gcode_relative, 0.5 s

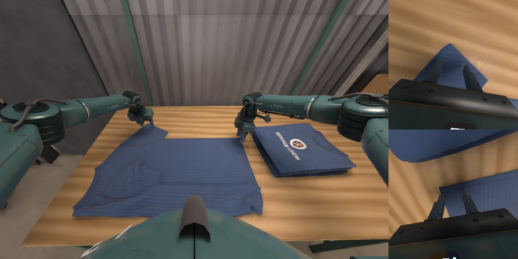R 577 -234 844, 0 0 -100, -100 -1 0, 40. L 675 266 846, 33 1 -94, 2 -100 0, 50. Base. Head 0 43. Camera 113 0 1329, 73 0 -68, 0 -100 0

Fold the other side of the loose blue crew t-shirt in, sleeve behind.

T1 G91 G1 X2.1 Y0.0 Z-3.4
T2 G91 G1 X3.9 Y-0.3 Z-3.9 A0.0 B-0.4 C-0.1 S49.7
